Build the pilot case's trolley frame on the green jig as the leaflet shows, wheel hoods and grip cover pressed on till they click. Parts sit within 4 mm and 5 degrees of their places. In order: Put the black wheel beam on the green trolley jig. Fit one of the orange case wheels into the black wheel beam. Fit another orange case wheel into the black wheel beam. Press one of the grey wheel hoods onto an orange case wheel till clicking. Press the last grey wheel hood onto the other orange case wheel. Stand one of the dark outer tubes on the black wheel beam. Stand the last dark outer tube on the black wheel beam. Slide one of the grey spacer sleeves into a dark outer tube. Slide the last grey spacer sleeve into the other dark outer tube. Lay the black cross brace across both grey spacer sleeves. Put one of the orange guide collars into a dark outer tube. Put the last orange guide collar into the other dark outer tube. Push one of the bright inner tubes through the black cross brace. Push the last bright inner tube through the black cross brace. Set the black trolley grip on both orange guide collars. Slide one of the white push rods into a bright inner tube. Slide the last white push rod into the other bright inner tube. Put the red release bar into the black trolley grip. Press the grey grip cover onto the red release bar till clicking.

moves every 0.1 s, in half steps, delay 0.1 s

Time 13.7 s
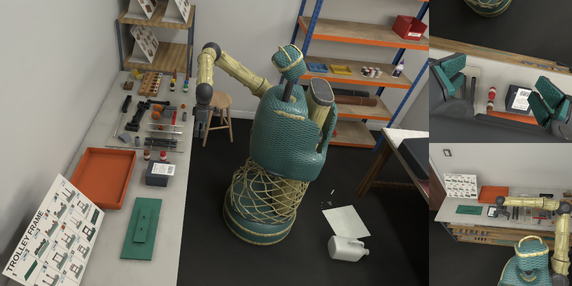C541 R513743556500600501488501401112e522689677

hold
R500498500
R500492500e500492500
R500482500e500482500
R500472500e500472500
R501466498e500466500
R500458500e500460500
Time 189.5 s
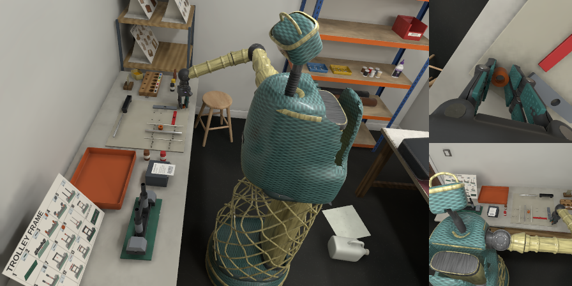C541 R482796691500600500408500460028e594692694

R499480497
R500456496
R499430490
R499414480
R495412456e509498501
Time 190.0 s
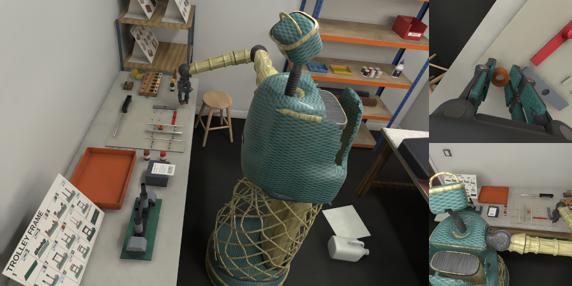C541 R482782689499600500408499460028e599694694

R494420432
R491434411
R487448399
R487460394
R487468391498498499500
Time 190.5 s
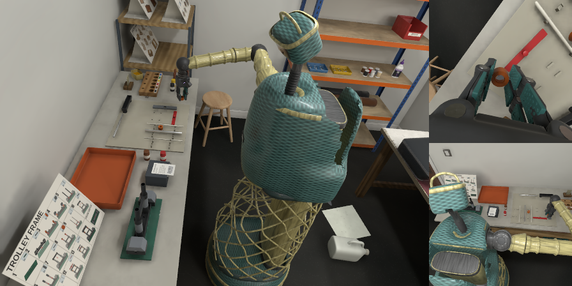C541 R479766667500600501408500460028e595691694

R487476391498498499500
R488480393
R487482394
R487484394498498499500
R488486397
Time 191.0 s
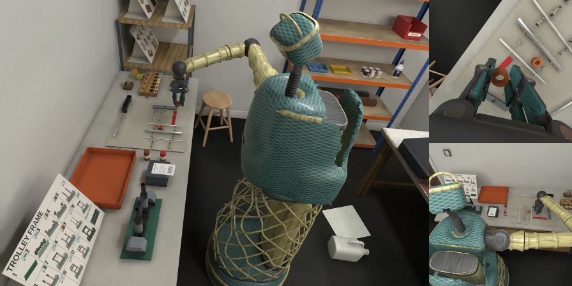C541 R476759637501600501409501459028e580682693

R488486400
R489486403e429472485
R488486400497498501500e425468483
R489486395
R488480390
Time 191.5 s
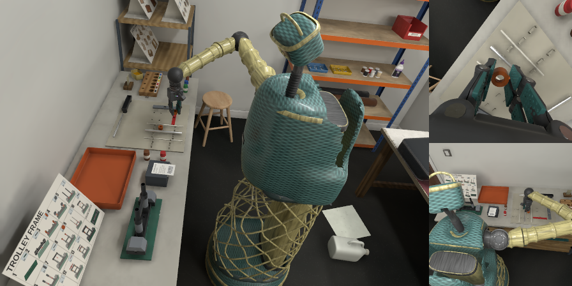C541 R473756609501600501409501458028e559672689

R487478387
R489480388
R488482393
R489482395497498501500
R487482394e410468440
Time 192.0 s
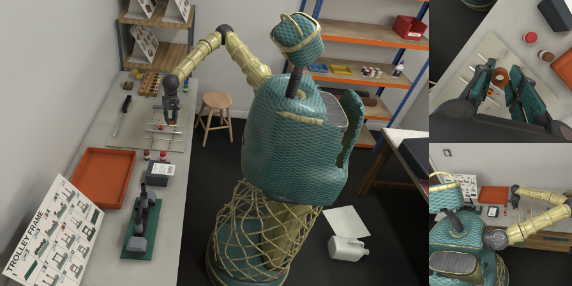C541 R469750580500600501410501457028e534660676

R487482391e412472437
R489480391498498499500e415474433
R488480393
R488482393
R485482393
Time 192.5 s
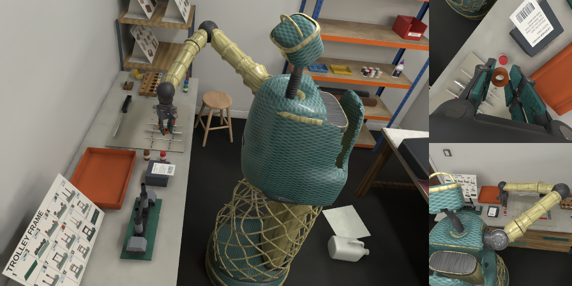C541 R466746554501600501410501456028e514654661

R488482393500498500500
R488482393e431482415
R488482393e436486414
R487482394e442486413
R487482394
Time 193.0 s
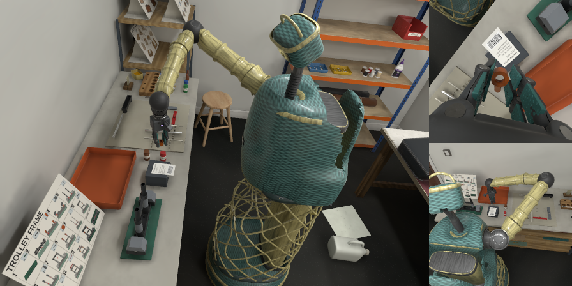C541 R463741522501600501410501456028e491646633

R488482393499498502500
R490482394
R489482395
R487482394
R487482394
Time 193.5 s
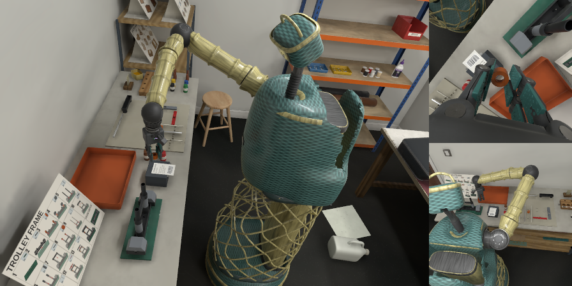C541 R460736492501600501411501455028e479642606

R487482394497498501500
R489482395e474506407
R490482394500498500500
R488484393
R488486393
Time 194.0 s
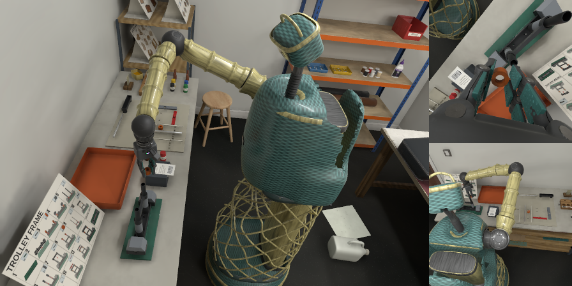C541 R456731463501600501411502454028e473642579

R487488394
R487494394499498502500
R489504395
R490524405
R492540424
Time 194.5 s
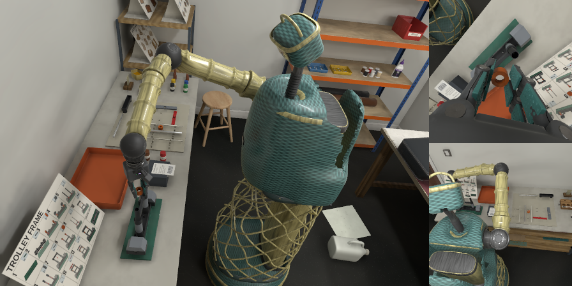C541 R454731438501600501412502453028e471645556

R494544458
R497538486
R497520501
R499506502
hold
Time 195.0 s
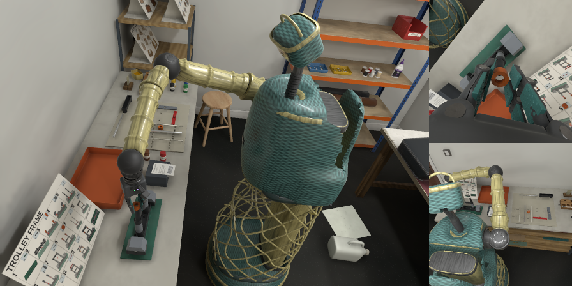C541 R453739429501600501412501453028e470651545

hold
hold
hold
R501500503
R500500504
R500500504
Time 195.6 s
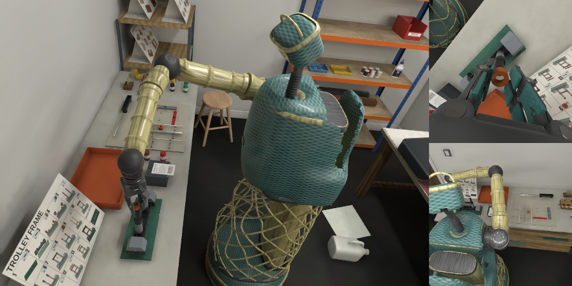C541 R453740430501600501412501453028e470651545

hold
hold
hold
R501506498499500502500
R501512498
R501516498499500502500
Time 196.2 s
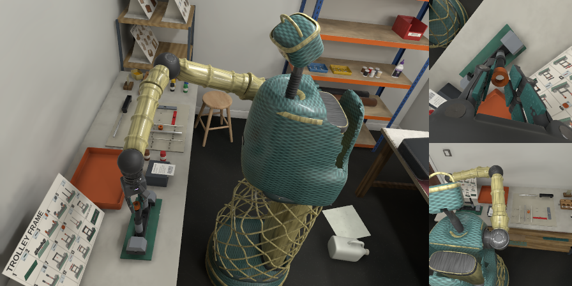C541 R453740430500600500412500453028e470652546

R500516500
R502516501
R502514501
R500512500
R501512498
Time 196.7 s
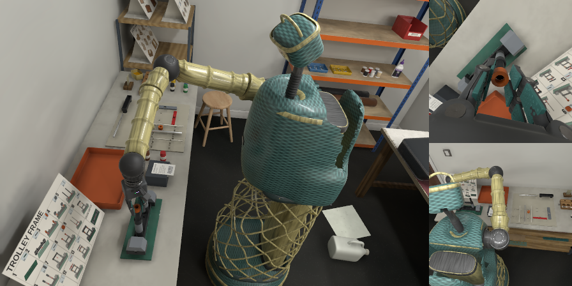C541 R453745430500600500412500453028e470654545

hold
R500502500
hold
hold
R500500500500500500518
hold
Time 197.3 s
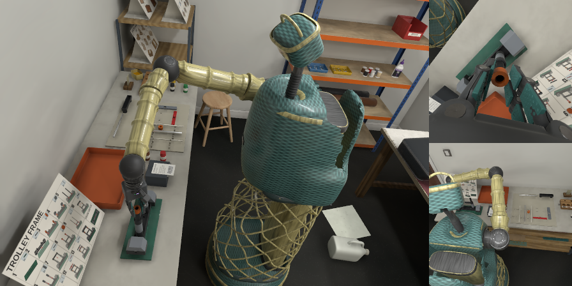C541 R453746430500600500412500453028e469654545

hold
hold
R500488500500500500511
R500472500
R500460500500500500510
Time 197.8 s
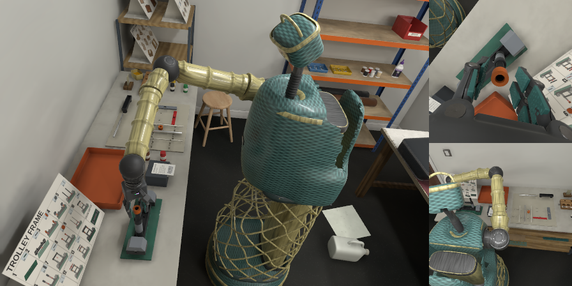C541 R453744430500600500412500453057e470653546

R502460501
R502472501
R500486500
hold
hold
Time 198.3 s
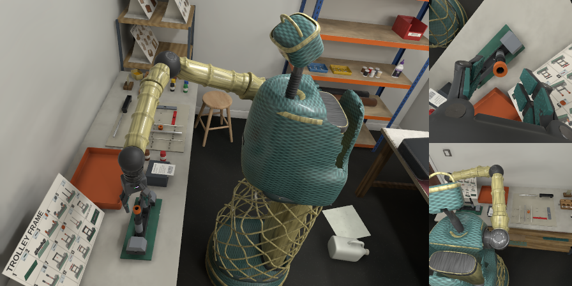C541 R453737430500600500412500453066e470650546

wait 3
R501500498
hold
R501500498
hold
hold
R500480504
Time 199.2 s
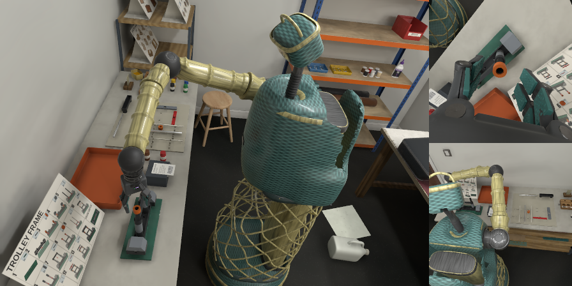C541 R453737430500600500412500453066e471650546

R500460514
R501454543500502500500
R502464575500506500500
R498480599500508500500
R499498609500508500500
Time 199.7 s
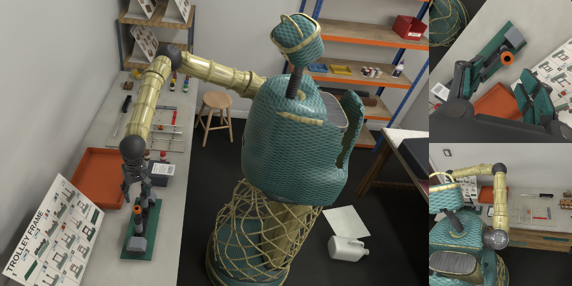C541 R453728441499600500411499455066e472643561

R499512609501508498500
R499520609501508498500
R499524609501508498500
R499526609501508498500
R500526607501508498500
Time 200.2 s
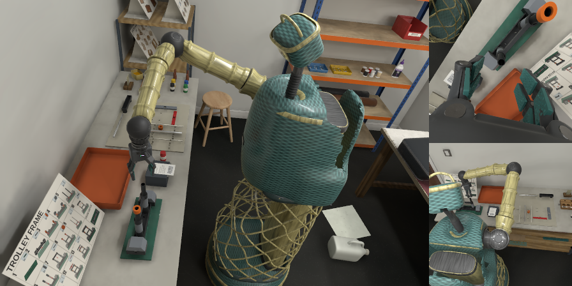C541 R452733471499600500407499462066e474642589

R500526607501510498503
R500526607501510498500
R498526606503508499500
R498526606502508501500
R500526604500508500500
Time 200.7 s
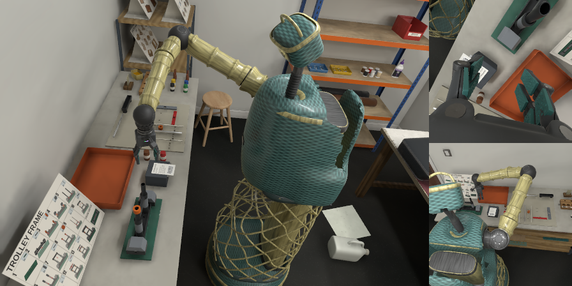C541 R452739497499600500405499469069e480644609

R501526605501508498500
R500528607501508498500
R500526604501508498500
R500526604503508499500e549520584
R498526606502508501500e552524581
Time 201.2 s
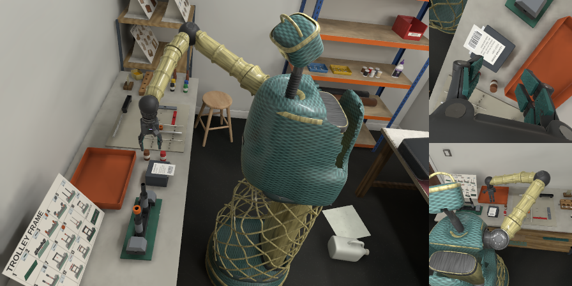C541 R452746526500600500403500476069e491648634

R500526604502508501500e555524578
R498526606501508498500
R497526605501508498500
R498526603502508501500
R500524604502508501500
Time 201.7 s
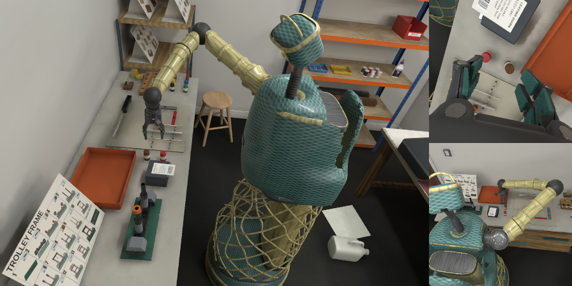C541 R451754558500600500401500485069e510656658

R500524604502508501500
R498526606501508498500e565530558
R498526606501508498500e564532553
R498526606502508501500e566528549
R500526604502508501500e563526543
